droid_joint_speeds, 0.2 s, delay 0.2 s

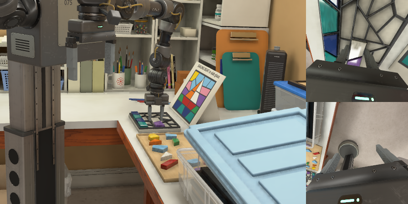R joints 133 39 -128 102 -75 30 146, 512 -348 468, 0 0 -100, 0 -100 0, 110. L joints 4 91 -104 101 9 -9 48, 28 614 41, 0 -1 -100, 65 76 -1, 47. Torso joints 882. Base. Camera 1233 -1107 673, -56 79 -25, 81 59 5

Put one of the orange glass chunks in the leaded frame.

[0.00, 0.00, 0.00, 0.00, 0.00, 0.00, 0.00, 0.00, 0.02, 0.20, 0.07, 0.28, -0.09, -0.08, -0.27, 0.58, 0.000, 0.000, 0.000, 0.00]
